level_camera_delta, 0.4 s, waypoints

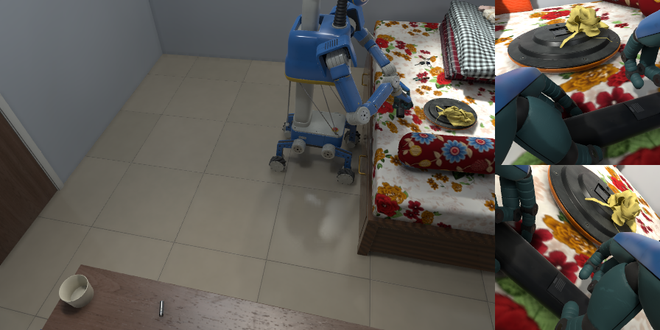R 852 1399 1710, -1 100 0, 97 1 -26, 20, tips 16 22 106, 17 72 108, 6 43 74. L 881 1415 1795, -16 80 -58, -96 0 26, 27, tips 15 -17 124, 15 -74 126, 6 -45 63. Base. Camera 1429, -5 73 68, 100 6 0

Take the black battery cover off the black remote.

R506505498502500508507t500494500i500504500m500500500 L500500500500500500485t499487498i501512498m500500500
